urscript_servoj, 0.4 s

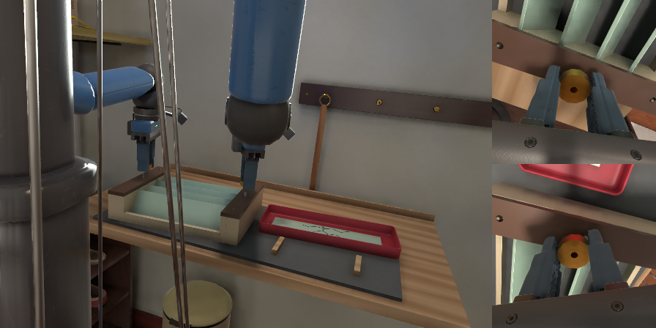R joints -10 4 95 0 -99 -101, 458 -150 113, 0 0 -100, -93 -36 0, 31. L joints -12 8 90 0 -98 109, 479 130 113, 0 0 -100, -99 -12 0, 31. Torso joints 817. Base. Camera -401 -285 390, 95 16 -26, 19 -98 9
servoj([-0.1727, 0.0781, 1.6528, 0.0002, -1.7341, -1.7639]) # right
rq_move(170) # right
servoj([-0.2124, 0.1439, 1.5711, 0.0000, -1.7179, 1.9045]) # left
rq_move(172) # left
set_torso([0.817])
set_base([0.000, 0.000, 0.0000])

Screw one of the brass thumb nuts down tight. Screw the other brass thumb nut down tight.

servoj([-0.1793, 0.0509, 1.6831, -0.0025, -1.7368, -2.5347]) # right
rq_move(255) # right
servoj([-0.2187, 0.1165, 1.6035, -0.0063, -1.7207, 2.5877]) # left
rq_move(255) # left
set_base([0.000, 0.000, -0.0001])
